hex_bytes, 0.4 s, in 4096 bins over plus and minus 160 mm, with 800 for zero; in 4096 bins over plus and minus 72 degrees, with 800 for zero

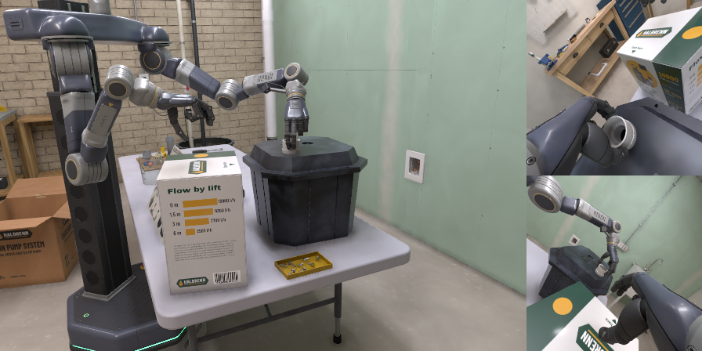R -195 172 1085, 38 91 18, 82 -42 38, 67, tips 15 6 125, 24 88 125, 7 87 125, -10 40 66, -21 39 59. L 83 254 1244, -1 100 0, 10 0 99, 55, tips 16 -12 125, 24 -82 126, 6 -82 125, -10 -41 61, -22 -40 55. Base. Camera 1107, -1 28 96, 100 4 0

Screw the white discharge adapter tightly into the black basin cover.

80A8027FD8008008004D480080080080080080080080080080080080080080080080B8047FC7FE80332C6037FF80F8008008008008007F38008017FD817803806821800800800
